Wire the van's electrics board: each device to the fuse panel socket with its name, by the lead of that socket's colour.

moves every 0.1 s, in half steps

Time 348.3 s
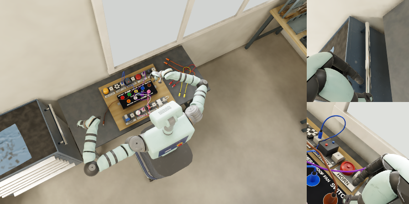C570 R533933454478595478432501574011t513523604i513555605m505537562e630906432 L407909343491596475593500463011t513477605i513444605m506463562e438859270

R484532497499504504500
R499516499
hold
R501498499
hold
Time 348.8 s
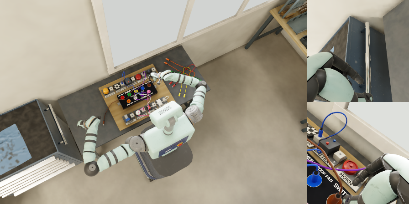C570 R530937454475594478434500575011t513523604i513555605m505537562e629909432 L408909343491597476593500463011t513477605i513444605m506463562e439859270

R501494499
R501480499
R501460499
R503438500
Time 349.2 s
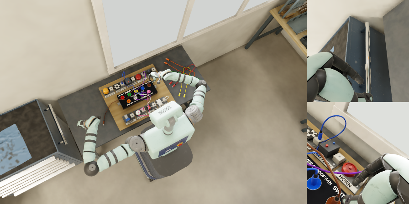C570 R530935454475594478434500575011t513523604i513555605m505537562e629907433 L407909343491596475593500463011t513477605i513444605m506463562e438859270

R503424500
R501436499
R503456497
R501476499
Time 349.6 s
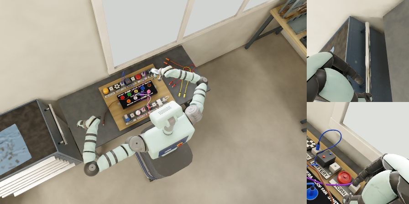C570 R530920454475594478434500575011t513523604i513555605m505537562e628899435 L407909343491597476593500463011t513477605i513444605m506463562e438859270

hold
hold
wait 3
R504498498
hold
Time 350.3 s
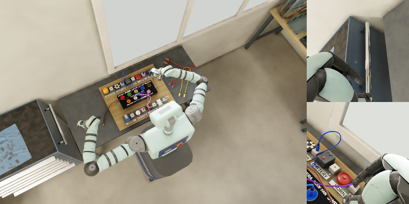C570 R530920454475594478434500575011t513523604i513555605m505537562e628898435 L407909343491597476593500463011t513477605i513444605m506463562e439859270

hold
hold
B500503500
B500510500
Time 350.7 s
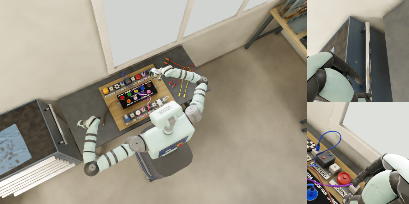C570 R530920454475594478434500575011t513523604i513555605m505537562e628898435 L407908343490596475593500463011t513477605i513444605m506463562e438859270

B500521500
B500532500
B500543500
B499551500
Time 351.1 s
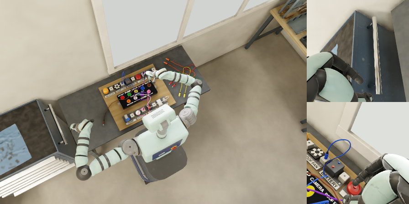C570 R516920446475594478434500575011t513523604i513555605m505537562e616898429 L393908335490596475593500463011t513477605i513444605m506463562e426860263

B499557500
R503496497 B500561500
B500564500
B499564500
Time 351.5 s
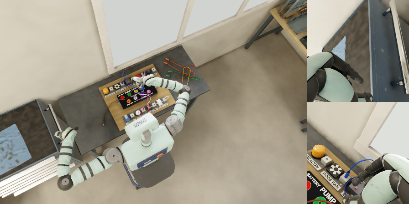C570 R492920432475594478434500575011t513523604i513555605m505537562e593898416 L369909322491596475593500463011t513477605i513444605m506463562e403859250

B499562500
B500559500
B500553500
B500546500
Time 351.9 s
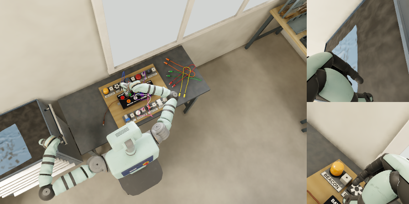C570 R469920420476595478434500575011t513523604i513555605m505537562e570898403 L346909309491597476593499463011t513477605i513444605m506463562e380859238

B500537500
B499527500
B499516500
hold
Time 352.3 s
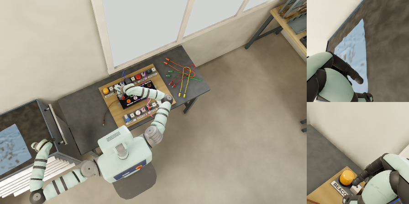C570 R460920414476595478434500575011t513523604i513555605m505537562e560898396 L337909304491597476593499463011t513477605i513444605m506463562e369859231

hold
hold
hold
hold
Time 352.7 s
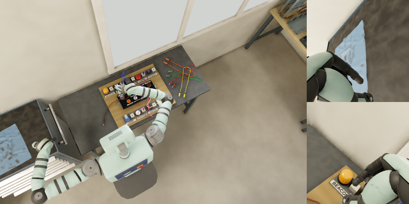C570 R462920415475594478434500575011t513523604i513555605m505537562e559898397 L339908305490596475593500463011t513477605i513444605m506463562e369859231

R497496494
hold
hold
hold
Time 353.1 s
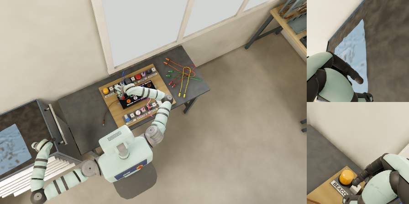C570 R461920415476594478434500575011t513523604i513555605m505537562e559898397 L338909304491597476593500463011t513477605i513444605m506463562e369859231

hold
R499494501503500500500
R491490510510502501500e487508502
R484484521520502502500e476518503
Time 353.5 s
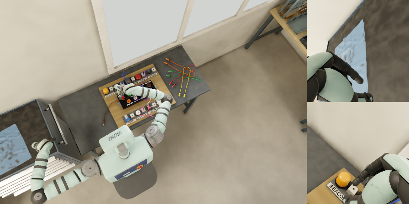C570 R460919417475595483434496575011t513523604i513555605m505537562e558899397 L338909304491597476593500463011t513477605i513444605m506463562e369859231

R479476532528504501500e466524504
R472464542536508503500e455528505
R469454552540514504500e443532503
R470442559546520506500e435538500
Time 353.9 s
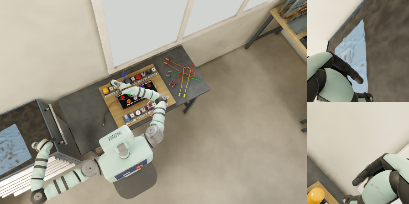C570 R453910429473596512440474576011t513523604i513555605m505537562e548904398 L338909304491597476593500463011t513477605i513444605m506463562e369859231

R476430562548528506500e425542497
R486422563550538505500e415542490
R502416561548548506500e407540480
R521418551543558506500e401542472
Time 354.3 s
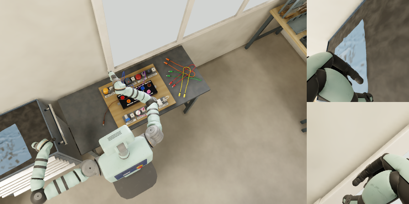C570 R452893444480584551466445576011t513523604i513555605m505537562e530913396 L338909304491597476593500463011t513477605i513444605m506463562e369859231

R541426538537566504500e396538465
R565440529527576500500e396532457
R611454544517586496500e413518459
R670476568504594487500e441506473
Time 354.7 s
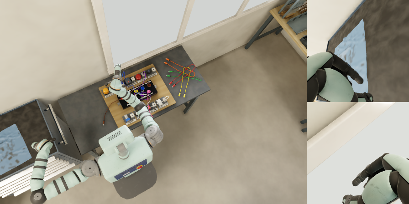C570 R472881454517574565510433574011t513523604i513555605m505537562e509919388 L338909304491597476593500463011t513477605i513444605m506463562e369859231

R710510572486598477500e461498483
R710544548467594468500e468496487
R688566514454584461500e471496487
R656578485443572456500e472498486
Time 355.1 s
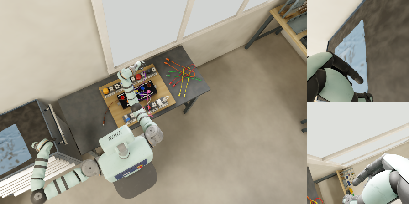C570 R517893460565574515544447573011t513523604i513555605m505537562e502919385 L338909304491596475593500463011t513477605i513444605m506463562e369860231

R622582467433560455500e475498486
R589578459429548457500e477498487
R562570456429536460500e478498485
R539562460432526462500e481500485
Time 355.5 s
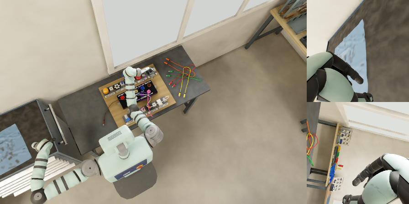C570 R534908449580542457556472578011t513523604i513555605m505537562e496919381 L338909304491597476593500463011t513477605i513444605m506463562e369859231

R521552468436520466500e484498488
R507544474442512472500e485498492
R499534480451506477500e487500491
R495526485461504481500e490498493
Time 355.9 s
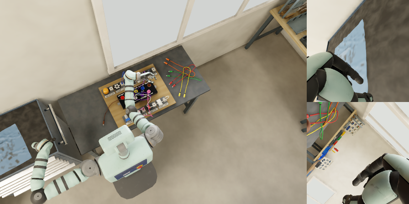C570 R535916444581504441559493580011t513523604i513555605m505537562e493920379 L338909304491597476593500463011t513477605i513444605m506463562e369859231

R494520489470502486500e493498496
R497510494481500491500e496498499
R500504497491500498500
R501500499497500500500
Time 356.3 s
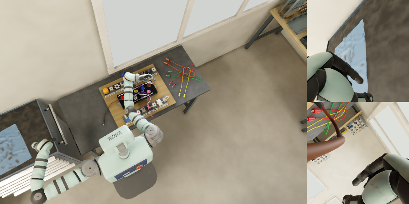C570 R534918443580491441559500581011t513523604i513555605m505537562e492920378 L338909304491597476593500463011t513477605i513444605m506463562e369860231

hold
R504498498
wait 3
R504498498
hold
hold
R516494485e509522490
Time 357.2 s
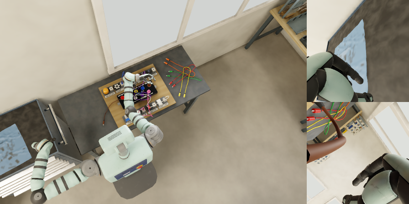C570 R534918443580491441559500581011t513523604i513555605m505537562e492920378 L338909304491597476593500463011t513477605i513444605m506463562e369859231

R533490470501500501500e516542477
R551486452504502504500e524558465
R564482439508504510500e532562464
R558480445518506525500e530540482
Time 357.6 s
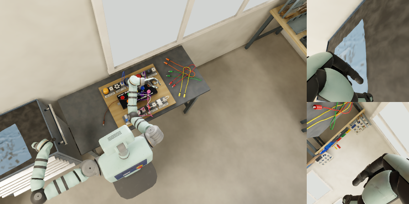C570 R545916432580500440560500580011t513523604i513555605m505537562e497932370 L338909304491597476593499463011t513477605i513444605m506463562e369860231

R547478457530510538500e521512503
R542480463535512542500e516500515
R542480463536512544500e515496516
R542480463539512543500e511490518
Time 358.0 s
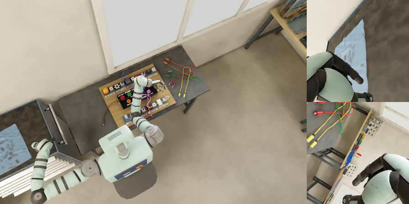C570 R554913423568541439567500574011t513523604i513555605m505537562e501934372 L338909304491597476593499463011t513477605i513444605m506463562e369860231

R543480461539512543500e504484520
R545482460537510542500
R545482460539510541500
R543482461540512539500
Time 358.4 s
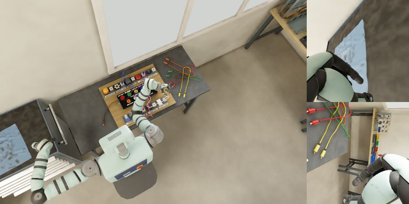C570 R562911415544577453573500569011t513523604i513555605m505537562e500929376 L338909304491597476593500463011t513477605i513444605m506463562e369859231

R545484460541512538500
R541486461537510534500
R537488466533508530500
R529490475525506520500
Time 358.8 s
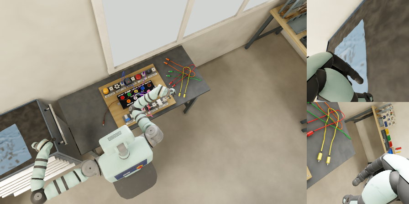C570 R569909407520595475577500564011t513523604i513555605m505537562e499920383 L338909304491597476593500463011t513477605i513444605m506463562e369859231

R520492481516506512500
R512496489507504507500
hold
hold
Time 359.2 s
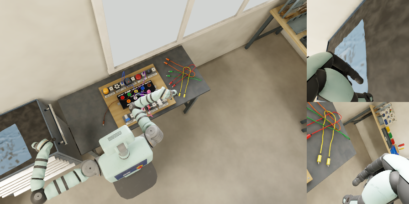C570 R571908406516597480579500562011t513523604i513555605m505537562e499916385 L338909304491597476593500463011t513477605i513444605m506463562e369859231

hold
B498494500
B495484500
B491472500
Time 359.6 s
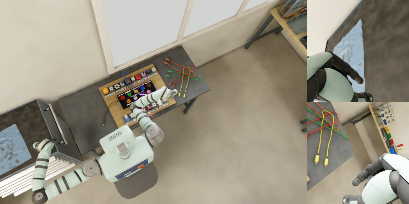C570 R574908406517597480579499562011t513523604i513555605m505537562e503917386 L341910305491597476593499463011t513477605i513444605m506463562e372859232

B488462500
B486453500
B484447500
B482443500
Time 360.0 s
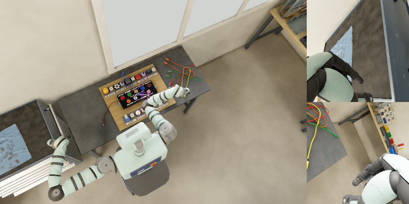C570 R598909411516597480579500562011t513523604i513555605m505537562e523917390 L365908310490596475593500463011t513477605i513444605m506463562e393859236

B481440500
B481440499
B482443499
B483448500
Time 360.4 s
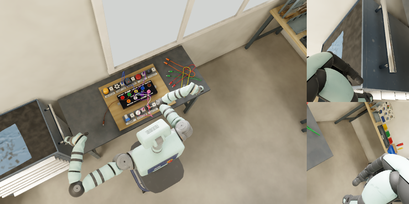C570 R625909416516597480579500562011t513523604i513555605m505537562e550917395 L392908315490596476593500463011t513477605i513444605m506463562e420859242

B485454500
B488463500
B492473500
B495484500
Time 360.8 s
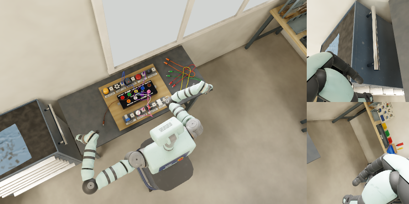C570 R641909420515597480579500562011t513523604i513555605m505537562e567917398 L408908318490596475593500463011t513477605i513444605m506463562e437859245

hold
hold
hold
hold
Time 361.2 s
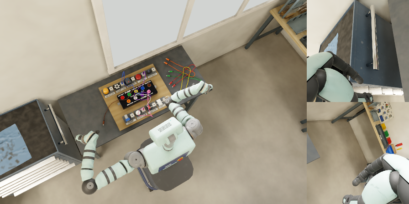C570 R640908419516597480579500562011t513523604i513555605m505537562e569917399 L407909318491597476593499463011t513477605i513444605m506463562e439859245

hold
hold
hold
hold
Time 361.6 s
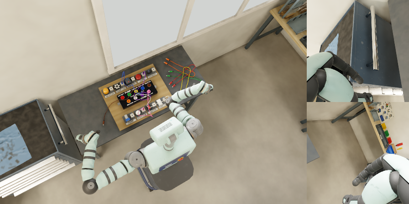C570 R641908419516597480579500562011t513523604i513555605m505537562e569917399 L408908318491596476593500463011t513477605i513444605m506463562e439859245

hold
L511504515497498500500
L523512537494496503500
L534520563487492505500
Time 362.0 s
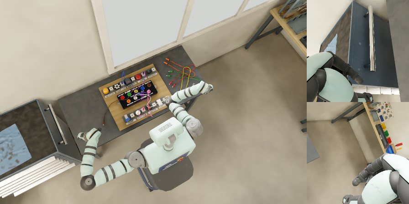C570 R641908419516597480579500562011t513523604i513555605m505537562e569917399 L411911324490595472594500465011t513477605i513444605m506463562e436858251

L542528584483490506500
L549534595480490507500
L551536598480488507500e482484675
L553536597480488507500
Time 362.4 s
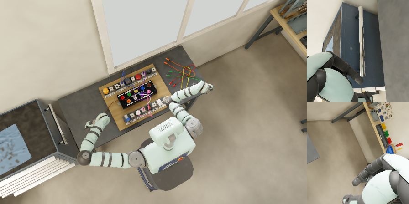C570 R641908420516597480579500562011t513523604i513555605m505537562e569917399 L421919344489589457597500474011t513477605i513444605m506463562e428854284

L551536595480488507500
L550546591479488505500
L547558586480488504500
L539574573480488504500
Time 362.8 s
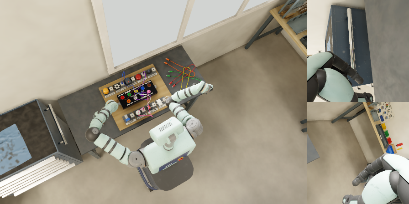C570 R641908420516597480579500562011t513523604i513555605m505537562e569917399 L431931364491580441599500484011t513477605i513444605m506463562e436856320

L528586558482490502500
L517590535485492502500
L509588517487492502500e529584548
L503566503
